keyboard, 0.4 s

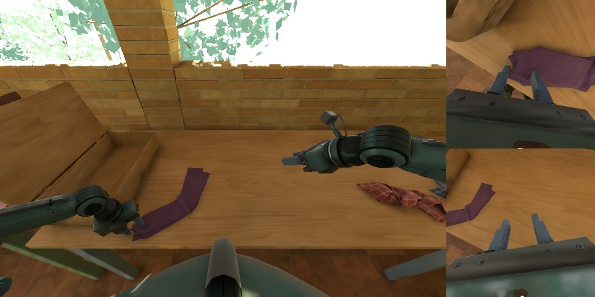R 213 318 333, -36 71 60, 85 -1 53, 42. L -317 558 227, 13 99 8, 85 -15 51, 41. Base. Head 0 40. Camera 592, 0 64 77, 100 0 0

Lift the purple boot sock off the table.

L> f10
